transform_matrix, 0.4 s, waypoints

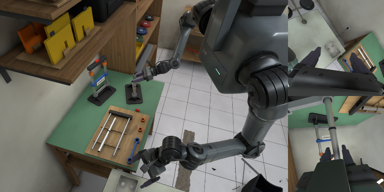R 342 -408 225, 91 -3 -40, 3 100 0, 38. L 410 270 313, 54 1 -84, 31 -93 19, 94. Base. Camera 473 563 1088, -14 -67 -73, -99 15 5
right matrix: -0.404 0.027 0.914 0.342 0.008 1.000 -0.026 -0.408 -0.915 -0.003 -0.404 0.225; gripper: 0.038
left matrix: 0.782 0.314 0.538 0.410 0.369 -0.929 0.006 0.270 0.502 0.194 -0.843 0.313; gripper: 0.094
base: 0.000 0.000 0.000

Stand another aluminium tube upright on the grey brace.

right matrix: -0.413 0.036 0.910 0.315 0.019 0.999 -0.030 -0.406 -0.910 0.005 -0.414 0.237
left matrix: 0.782 0.314 0.538 0.410 0.369 -0.929 0.006 0.269 0.502 0.194 -0.843 0.313
